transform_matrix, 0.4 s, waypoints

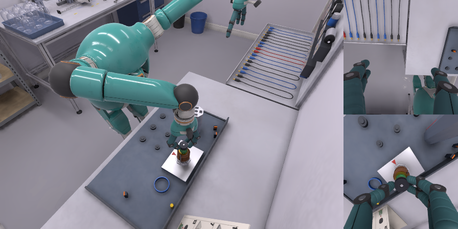R 566 -240 136, 0 1 -100, 53 85 1, 23, tips 0 -20 144, 12 20 146, -12 20 146. L 485 349 301, 0 0 -100, 0 -100 0, 126, tips 0 75 145, 12 -74 147, -12 -74 147. Base. Camera 748 -564 728, -38 54 -76, 83 55 -2
right matrix: -0.845 0.534 0.001 0.566 0.534 0.845 0.007 -0.240 0.003 0.007 -1.000 0.136; gripper: 0.023; thumb: 0.000 -0.020 0.144; index: 0.012 0.020 0.146; middle: -0.012 0.020 0.146
left matrix: 1.000 0.001 0.000 0.485 0.001 -1.000 -0.001 0.349 0.000 0.001 -1.000 0.301; gripper: 0.126; thumb: 0.000 0.075 0.145; index: 0.012 -0.074 0.147; middle: -0.012 -0.074 0.147
base: 0.000 0.000 0.000

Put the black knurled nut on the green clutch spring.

right matrix: -0.846 0.533 -0.002 0.565 0.533 0.846 0.006 -0.241 0.005 0.004 -1.000 0.133; gripper: 0.029; thumb: 0.000 -0.023 0.144; index: 0.012 0.022 0.146; middle: -0.012 0.022 0.146
left matrix: 1.000 0.001 0.000 0.485 0.001 -1.000 0.000 0.348 0.000 0.000 -1.000 0.301
